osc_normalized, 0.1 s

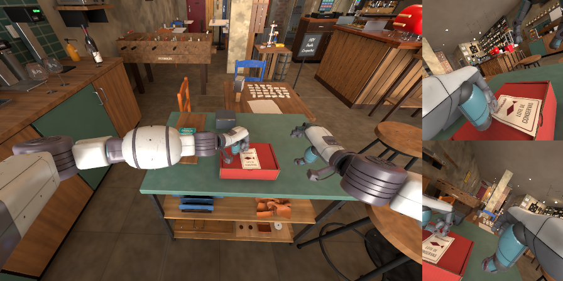R 688 -183 996, 51 17 -84, 83 14 53, 78, tips 21 9 153, 30 107 155, 5 107 155. L 751 -4 890, 34 -38 -86, -77 41 -49, 0, tips 30 -55 100, 27 -54 151, 8 -54 93. Head 15 42. Camera 212 20 1405, 71 19 -67, 25 -97 0

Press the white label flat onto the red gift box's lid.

[0.000, 0.000, 0.000, 0.000, 0.000, 0.000, -0.64, 0.000, -0.022, 0.000, 0.000, 0.021, 0.000, 0.000, 0.017, 0.000, 0.000, 0.000, 0.000, 0.000, 0.000, 0.000, 1.00, 0.000, 0.000, 0.000, 0.000, 0.000, 0.000, 0.000, 0.000, 0.000, 0.000, 0.000]
